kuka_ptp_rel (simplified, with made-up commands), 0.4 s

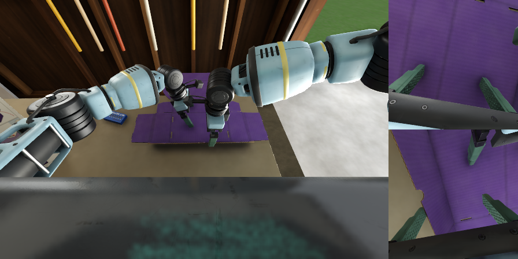R joints 115 19 -118 102 92 -62 -9, 438 -60 934, 5 3 -100, 100 0 5, 110. L joints 86 13 -85 63 87 -67 -44, 558 15 877, 0 -33 -94, -100 0 0, 109. Torso joints 488. Base. Head 0 56. Camera 121 1 1399, 56 0 -83, 0 -100 0

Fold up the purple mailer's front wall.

R: PTP_REL {A1 -0.20, A2 -0.68, A3 0.47, A4 -2.52, A5 0.86, A6 -0.81, A7 -1.95}
L: PTP_REL {A1 -0.02, A2 -0.02, A3 0.03, A4 -0.14, A5 0.06, A6 0.00, A7 -0.14}
L: GRIP(109.8)
